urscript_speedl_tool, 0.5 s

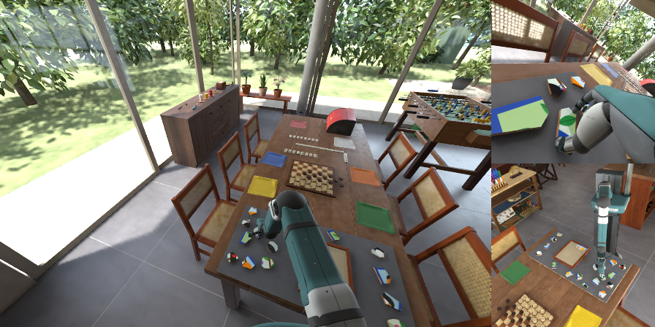R 74 957 592, -12 99 2, 0 -2 100, 35, tips 15 12 124, 15 81 125, 6 44 64. Base. Camera 1744, 0 61 80, 100 0 0

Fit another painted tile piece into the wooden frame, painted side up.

speedl(in_tool([-0.034, -0.041, -0.091, 0.04, -0.39, -0.47]), a=5)
rq_move(201)
set_thumb([0.000, 0.000, 0.000])
set_index([0.000, 0.000, 0.000])
set_middle([0.000, 0.002, -0.001])
set_base([0.000, 0.000, 0.000])
